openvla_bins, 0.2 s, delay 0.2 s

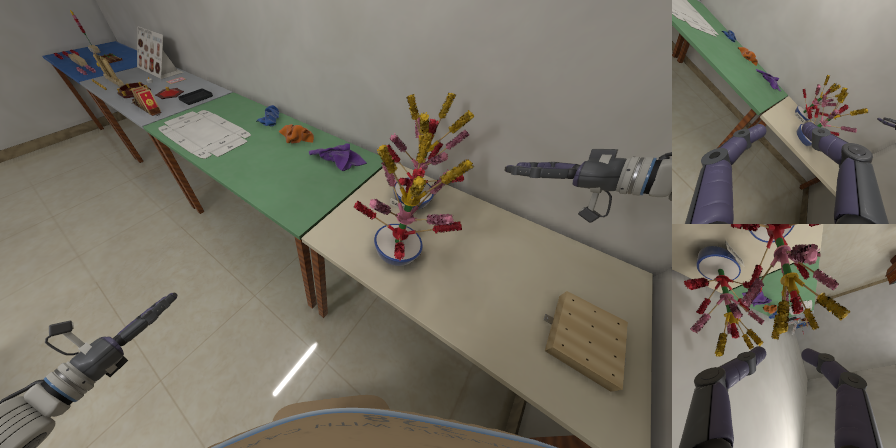R 380 -117 531, -62 -24 74, -78 23 -58, 41, tips 0 -29 146, 0 28 147. L -344 157 516, 44 -56 70, 68 -31 -67, 41, tips 0 29 146, 0 -29 147. Base. Head -6 49. Camera 764, 0 -66 -75

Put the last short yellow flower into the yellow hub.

128 128 128 128 128 128 84 128 128 128 128 128 128 128 128 128 128 128 128 83 128 128 128 128 128 128 128 128 128 128 128
